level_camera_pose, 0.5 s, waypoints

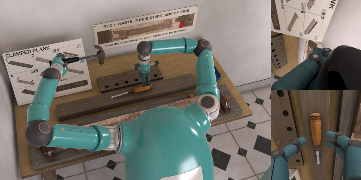R 47 1274 1134, 0 100 1, 30 1 -96, 44, tips 0 -31 146, 12 29 146, -12 30 147. L -344 1089 1102, 2 46 89, -34 -83 45, 0, tips 0 2 139, 12 34 63, -12 33 63. Base. Camera 1376, 0 77 64, 100 0 0
R512819534500600501530501404044t500500500i500500500m500500500 L414772526502546589466417545000t500500500i500500500m500500500 B500500500

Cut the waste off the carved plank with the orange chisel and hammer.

R512825533500600501530501405044m500500499 L414772525503546588464418545000t500496498i500476460m500455457
